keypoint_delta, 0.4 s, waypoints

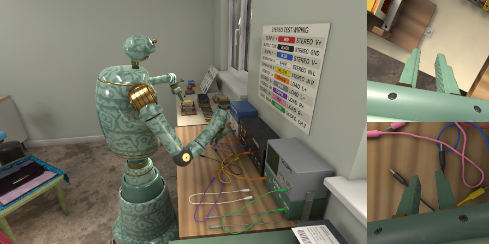R 136 619 1079, -14 91 38, 94 1 33, 23. L -50 547 1702, 37 92 13, 30 1 -95, 23. Base. Camera 707, -3 41 91, 100 7 0

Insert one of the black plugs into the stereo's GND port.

R500500501499500500499500500 L500501501500499500500499500 B497494472
